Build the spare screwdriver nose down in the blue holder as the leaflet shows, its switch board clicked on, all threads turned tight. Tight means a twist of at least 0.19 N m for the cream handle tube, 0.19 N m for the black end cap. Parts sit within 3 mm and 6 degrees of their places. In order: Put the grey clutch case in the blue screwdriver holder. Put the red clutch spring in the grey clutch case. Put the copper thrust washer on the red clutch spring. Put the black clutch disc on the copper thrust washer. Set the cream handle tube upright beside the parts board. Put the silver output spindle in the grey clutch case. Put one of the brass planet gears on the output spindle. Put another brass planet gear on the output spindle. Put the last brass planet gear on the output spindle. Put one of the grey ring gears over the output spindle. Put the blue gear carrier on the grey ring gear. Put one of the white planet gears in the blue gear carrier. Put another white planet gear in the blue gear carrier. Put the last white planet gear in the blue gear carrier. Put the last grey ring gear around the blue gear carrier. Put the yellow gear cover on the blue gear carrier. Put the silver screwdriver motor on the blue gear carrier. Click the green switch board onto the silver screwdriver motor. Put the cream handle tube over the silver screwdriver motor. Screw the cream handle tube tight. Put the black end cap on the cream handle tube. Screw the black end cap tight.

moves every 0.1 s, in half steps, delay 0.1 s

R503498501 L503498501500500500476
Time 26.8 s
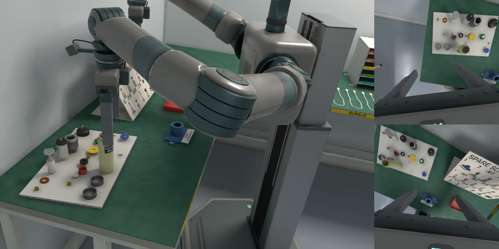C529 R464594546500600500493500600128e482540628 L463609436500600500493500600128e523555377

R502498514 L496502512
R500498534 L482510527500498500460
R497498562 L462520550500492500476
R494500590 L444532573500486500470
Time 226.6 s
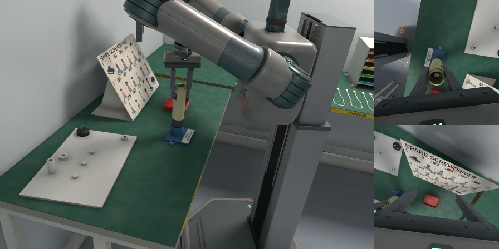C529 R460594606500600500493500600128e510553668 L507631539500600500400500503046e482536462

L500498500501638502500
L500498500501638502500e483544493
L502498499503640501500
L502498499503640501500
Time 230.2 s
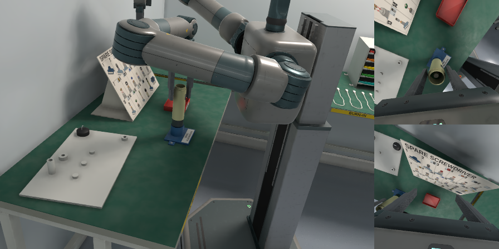C529 R460594606500600500493500600128e510553668 L507630539500600499591500542061e475557461

L502434499
L501424497
L495416497500496500500
L482418495500492500500e516450484
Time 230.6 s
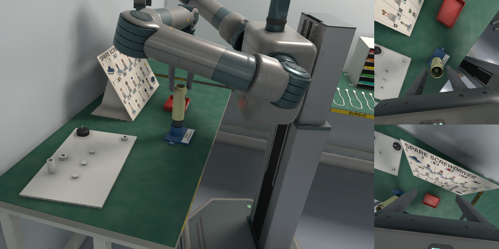C529 R460594606500600500493500600128e510553668 L506618539500600500590500543061e477550459

L453430490500482500500
L424452485500474500500
L399484481500464500500
L386508479501456502497
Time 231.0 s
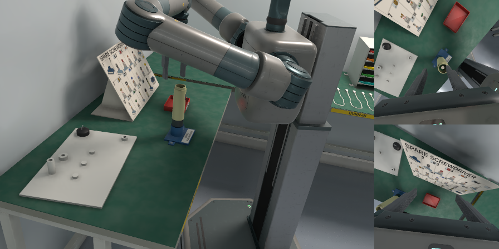C529 R460594606500600500493500600128e510553668 L495609537501600500584500554061e479545454

L382524480501454502500e496524470
L382530480501452502500e496522476
L382532480501452502500
L381534478501452502500
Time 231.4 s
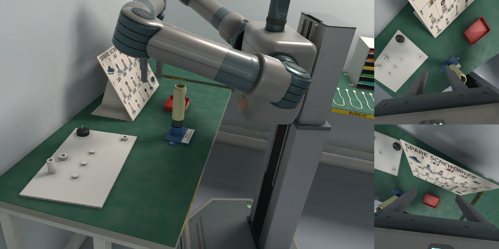C529 R460594606500600500493500600128e510553668 L475614534501600500566499575058e478549449

L381534478499454503500
L381536478499454503500
L384538479499452503500
L384542481501452504500
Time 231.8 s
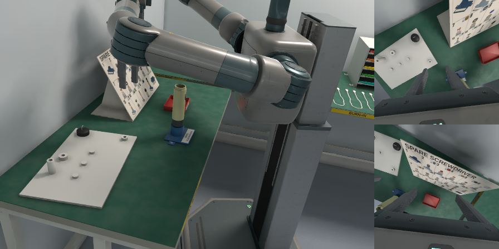C529 R460594606500600500493500600128e510553668 L454620531501600499543500590058e477555449

L386546480501452504500
L389552482501454504500
L393560482501452502500
L398570483501452502500e488546540
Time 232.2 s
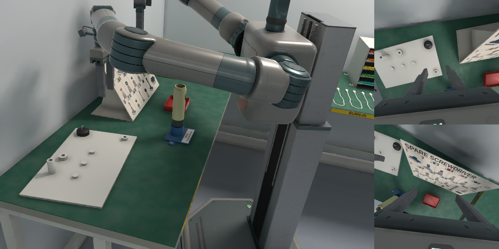C529 R460594606500600500493500600128e510553668 L435629528501600500516500599058e475561452

L406580484499452503500e490552541
L418590487499456504500e489558544
L436600490499460504500e492562539
L453602492501468502500
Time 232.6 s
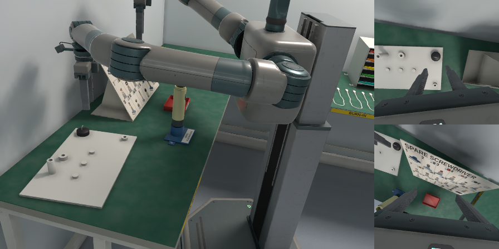C529 R460594606500600500493500600128e511553668 L420644525501600500489500599058e473570459

L473590494501478502500
L487568498
L498540501
hold
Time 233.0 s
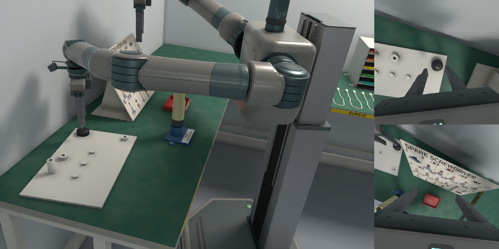C529 R460594606500600500493500600128e510553668 L416657525500600500480500598058e473578461

hold
hold
L501516497
L502534499
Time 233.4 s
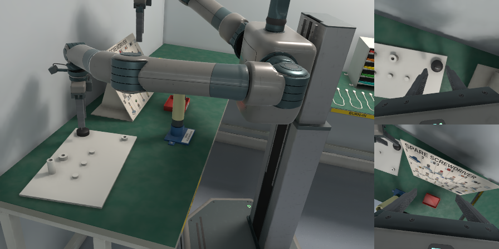C529 R460594606500600500493500600128e511553668 L416658525500600500480500598058e473579461

L502548499
L502548499
L502544499
L502534499
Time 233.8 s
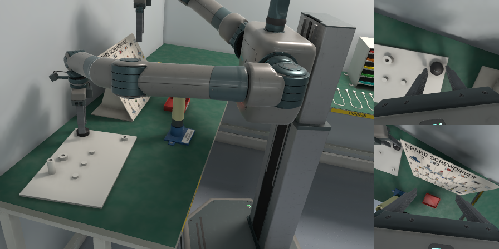C529 R460594606500600500493500600128e510553668 L416666525500600500480500598058e473584462

L502522499
hold
hold
hold
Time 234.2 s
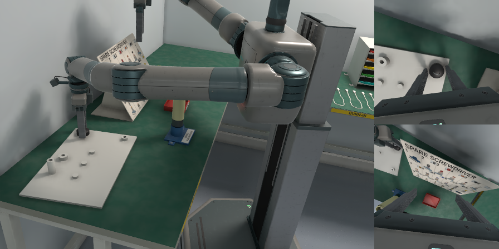C529 R460594606500600500493500600128e510553668 L416669525500600500480500598058e473586463

hold
L503496497501500502481
hold
hold
L502498499
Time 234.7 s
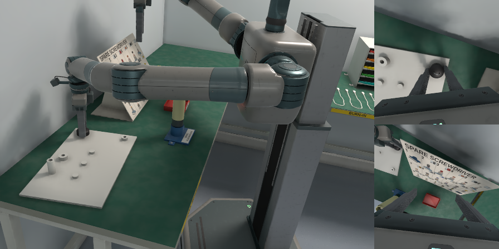C529 R460594606500600500493500600128e510553668 L416669525499600500480500598047e473585462

L502486499500498500500
L504468499500496500490
L508440499500488500500
L519416500500474500500
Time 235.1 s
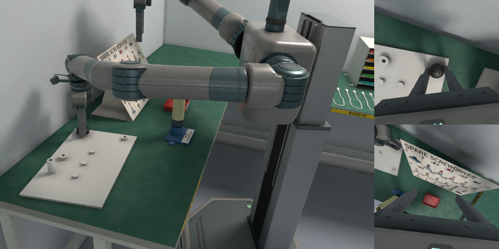C529 R460594606500600500493500600128e510553668 L416665525499600500477500597047e473583462

L535400503500450500500
L555392507502428499500
L573396510501410497500
L587402509501402497500
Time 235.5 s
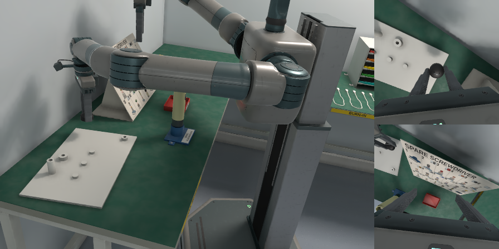C529 R460594606500600500493500600128e511553668 L424648526499600500444499583047e473571456

L599410512501398497500
L606418514501396497500e514428472
L614426515501396497500
L619432516501394497500
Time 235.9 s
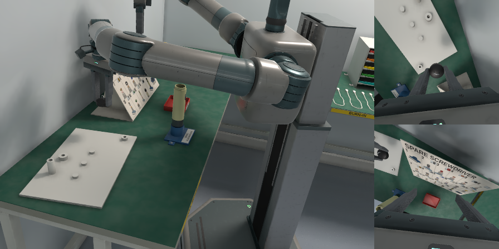C529 R460594606500600500493500600128e510553668 L440634529499600500407499537047e476559451

L626438518501392497500
L628442519501390497500
L630446518501390497500e525422505
L632448518501390497500
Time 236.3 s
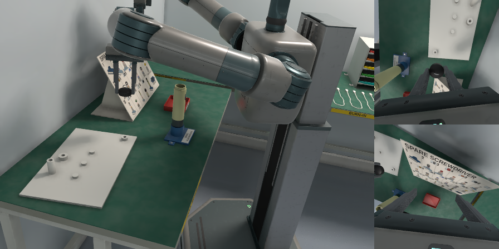C529 R460594606500600500493500600128e510553668 L461624532499600500403499474047e479546449

L635450519501392497500
L635452519501392497500
L633456520501394497500
L628462517501398497500e545410534
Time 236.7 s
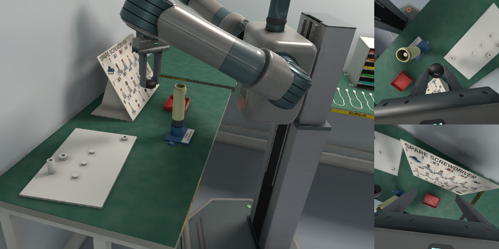C529 R460594606500600500493500600128e510553668 L483616535499600500437499422047e485531452

L621470517501410497500
L610480514501428497500
L593494514499448498500
L566512510499470498500
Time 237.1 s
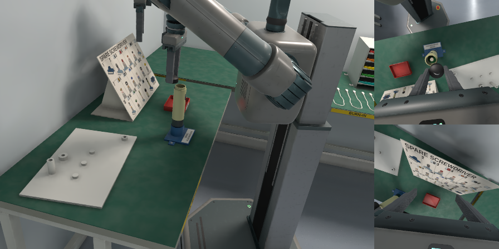C529 R460594606500600500493500600128e510553668 L502612538499600500478500402047e493517458

L542520505499484498500
L520518502
L508508499502498499500
hold
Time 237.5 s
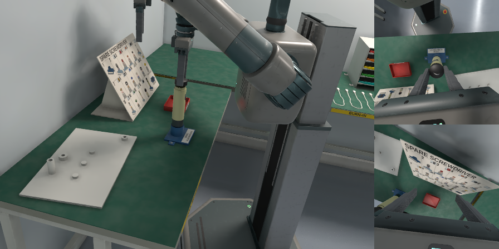C529 R460594606500600500493500600128e510553668 L507615539500600500485500401047e494516461

hold
hold
hold
L501502497
L499504498
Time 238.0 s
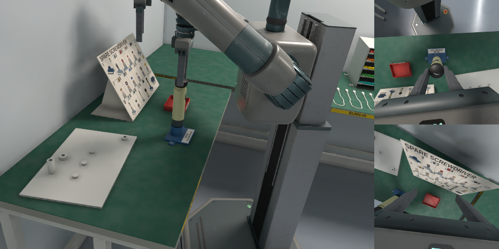C529 R460594606500600500493500600128e510553668 L507615539500600500485500401047e493517461

L499508498
L501510497
L501510497
L501510497
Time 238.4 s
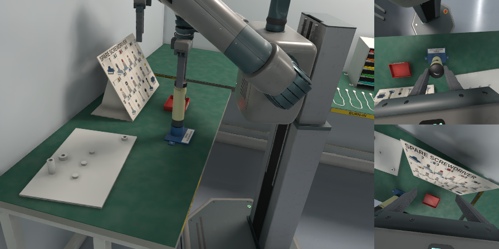C529 R460594606500600500493500600128e510553668 L507617539500600500485500401047e493517461

L502506499
hold
L503498497
hold
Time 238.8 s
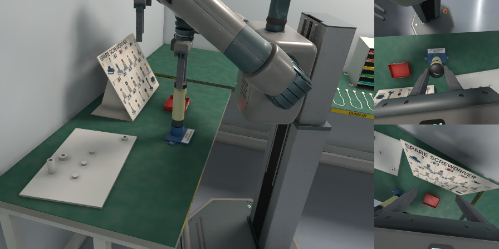C529 R460594606500600500493500600128e510553668 L507618539500600500485500401047e493518462

hold
hold
L502498499
hold
L502500499500514500500
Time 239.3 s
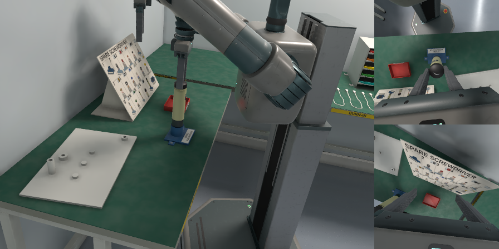C529 R460594606500600500493500600128e510553668 L507618539500600500485500401047e493518461

L504500499500558500500
L504502499500604500500
L501502497500636500500
L501502497500646500500e461570490
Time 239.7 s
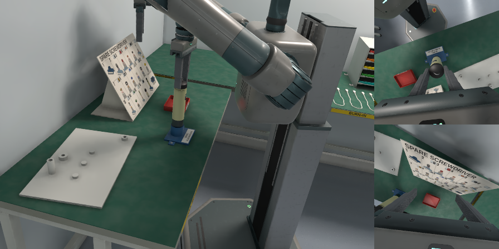C529 R460594606500600500493500600128e510553668 L507618539500600500441500419047e488524460

L501502497500650500500
L501502497500650500500
L502502499501650502500
L502502499500650500500e472562499
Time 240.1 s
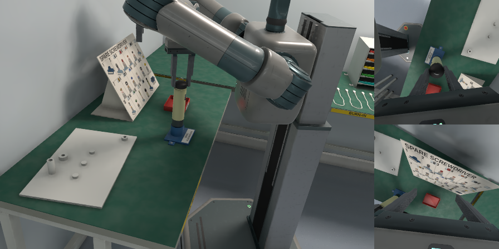C529 R460594606500600500493500600128e510553668 L507618539500600500400500493047e483536459

L502502499501650502500
L502502499501650502500
L502502499501650502500
L502502499501652502500
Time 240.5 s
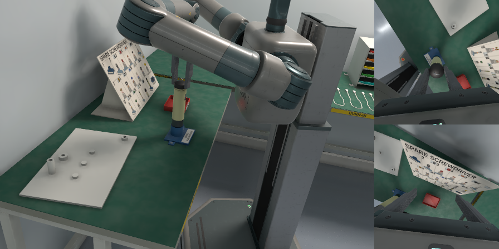C529 R460594606500600500493500600128e510553668 L507618539500600500431500572047e479545459

L502502499501652502500e483556506
L502502499501650502500
L502502499501650502500
L502500499500650500500
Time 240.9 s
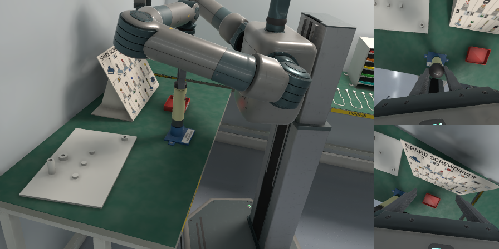C529 R460594606500600500493500600128e510553668 L507618539500600500512500599047e476554460

L502500499500650500500e488552508
L502500499500650500500
L504500499501650502500
L504500499501636502500
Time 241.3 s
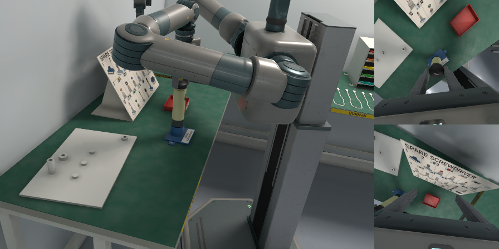C529 R460594606500600500493500600128e510553668 L507618539500600500584500555047e474563462

L504500499501592502500
L502500499500546500500
hold
L502500499500504500500
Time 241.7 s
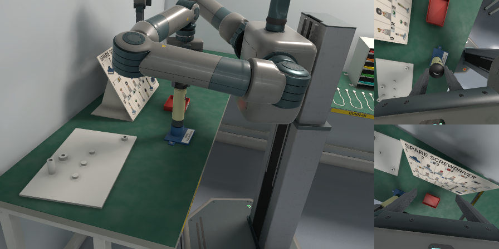C529 R460594606500600500493500600128e510553668 L507618539500600500599500517047e474566463

hold
hold
L504500499500500500510
L504500499500500500509
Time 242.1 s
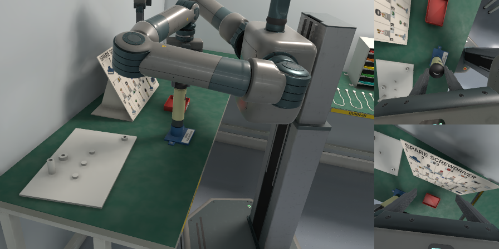C529 R460594606500600500493500600128e510553668 L507618539500600500599500517057e473566463

L502500499501498502500
L501498497501468502500e502486493
L501498497501424502500
L503498497502384499500
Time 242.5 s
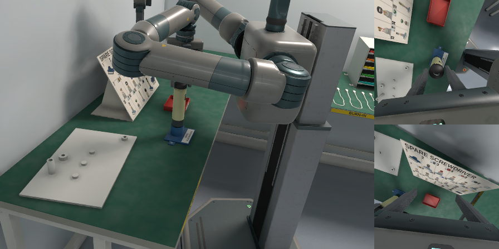C529 R460594606500600500493500600128e510553668 L507618539499600500595501532056e474564463

L503498497502366499500
L501498497502360499500e508458487
L501498497502360499500
L501498497500360500500
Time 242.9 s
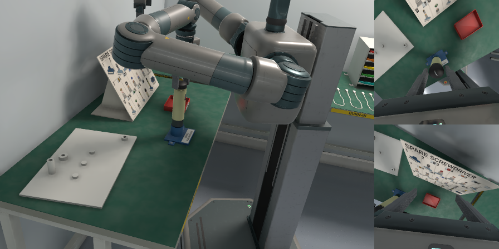C529 R460594606500600500493500600128e510553668 L507618539499600500543500590056e475557461

L504498499502360499500e512454492
L502498499502360499500
L504498499502360499500
L503498497502360499500
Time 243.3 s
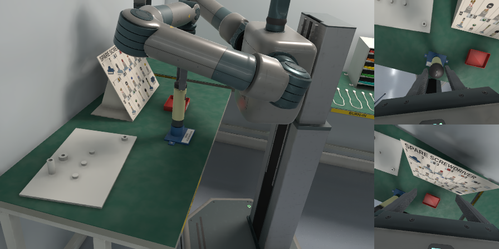C529 R460594606500600500493500600128e510553668 L507618539499600500463500593056e477549460

L501498497502360499500e517452494
L501498497502360499500
L502498499502360499500
L502498499502360499500
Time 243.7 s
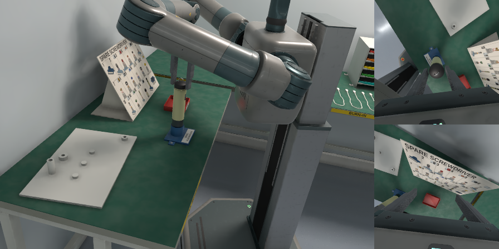C529 R460594606500600500493500600128e510553668 L507618539500600500407500537056e480541459

L502498499502360499500e523446501
L503498497500360500500
L503498497500360500500
L504498499502360499500
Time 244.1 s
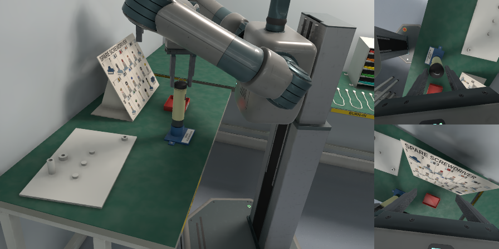C529 R460594606500600500493500600128e510553668 L507618539500600500410499457056e485531460

L502498499502360499500e532442506
L501498497502360499500
L501498497500362500500
L504498499500392500500
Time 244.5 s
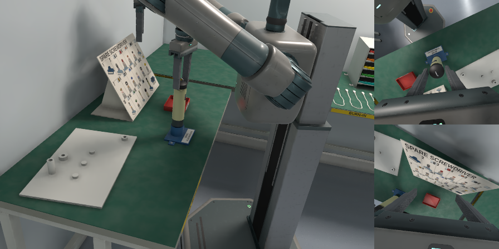C529 R460594606500600500493500600128e510553668 L507618539500600500470500405056e490521461

L502498499500436500500
hold
hold
hold
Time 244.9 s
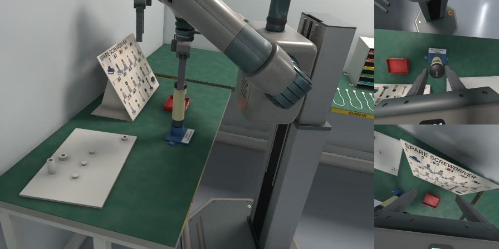C529 R460594606500600500493500600128e510553668 L507618539500600500498500400056e493517462

hold
L504498499500502500483
hold
hold
hold
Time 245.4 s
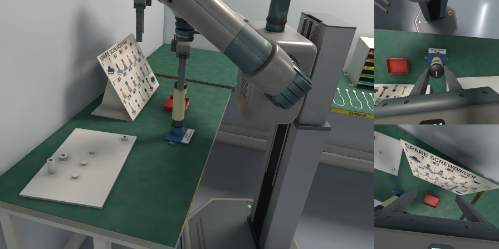C529 R460594606500600500493500600128e510553668 L507618539500600500497500400047e493517462

L503500497500514500500
L503500497500556500500
L501500497500602500490
L502500499500632500500e462562487
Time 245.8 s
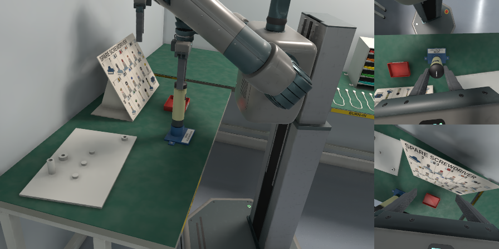C529 R460594606500600500493500600128e510553668 L507618539500600500472500404047e490521461

L502500499500644500500
L502500499501646502500
L502500499501648502500
L501500497501648502500e468564494
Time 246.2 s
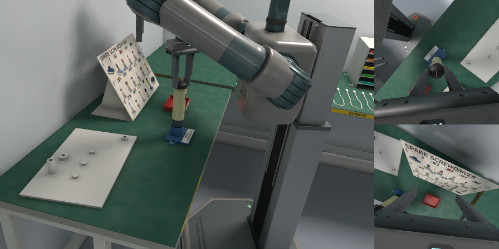C529 R460594606500600500493500600128e510553668 L507618539500600500409500458047e484532459

L501500497500648500500
L501500497500648500500
L502498499501648502500
L502498499501646502500e480556504
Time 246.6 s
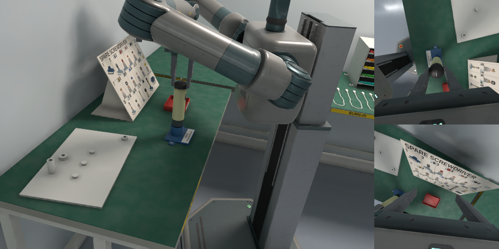C529 R460594606500600500493500600128e510553668 L507618539500600500409500542047e480542459

L502498499501646502500
L502498499501646502500
L502498499501648502500e484552503
L502498499501648502500
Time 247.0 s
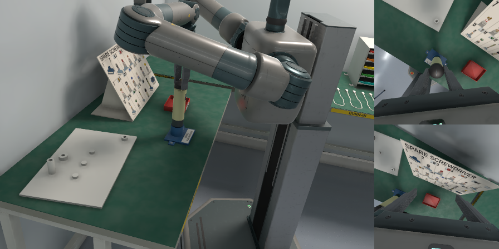C529 R460594606500600500493500600128e510553668 L507619539500600500472500596047e477551460

L502498499500648500500
L502498499500648500500e489548504
L502498499500648500500
L504498499500648500500
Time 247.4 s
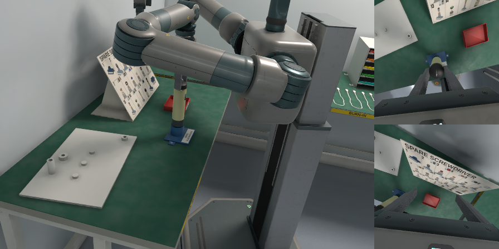C529 R460594606500600500493500600128e510553668 L507619539500600500555500583047e475559461

L504498499500648500500
L503498497500648500500e492548509
L501498497500632500500
L501498497500590500500
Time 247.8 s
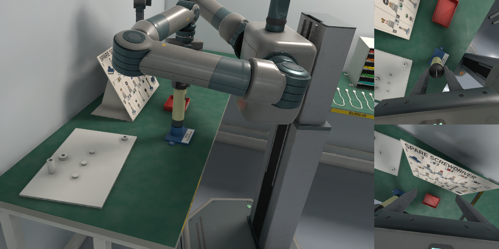C529 R460594606500600500493500600128e510553668 L507619539500600500599500514047e473567463

hold
hold
hold
hold
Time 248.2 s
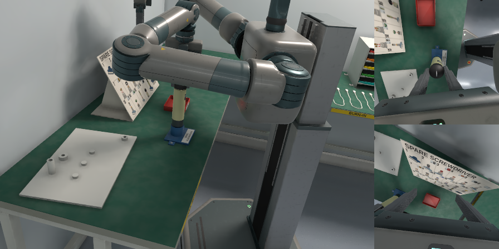C529 R460594606500600500493500600128e510553668 L507619539500600500600500494047e473569463

L504498499500500500510
L504498499500500500509
hold
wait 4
L501498497500466500500
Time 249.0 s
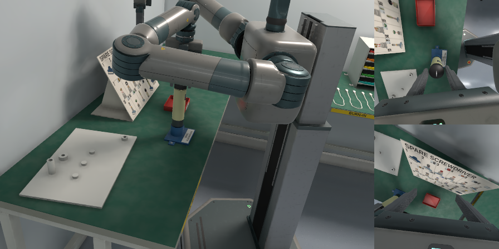C529 R460594606500600500493500600128e510553668 L507619539500600500600500494056e473568463

L501498497500420500500e503474491
L501498497500378500500
L501498497502360499500
L501498497503354501500
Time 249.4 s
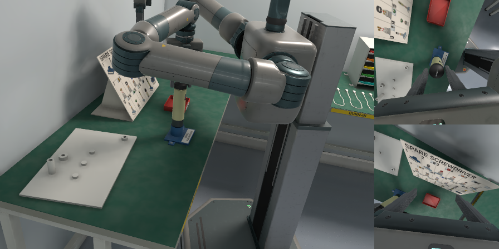C529 R460594606500600500493500600128e510553668 L507619539500600500592500540056e474563462

L503500497502354499500e511454488
L504498499500354500500
L504498499500352500500
L502498499502352499500
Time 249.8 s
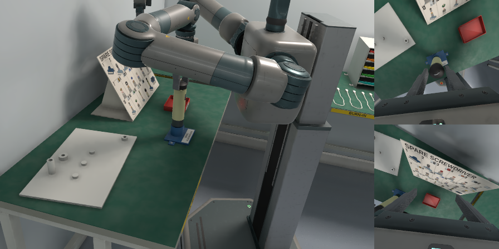C529 R460594606500600500493500600128e510553668 L507619539500600500530500595056e476555461

L502498499502352499500
L501498497502354499500
L501498497502354499500e516448492
L501498497502354499500
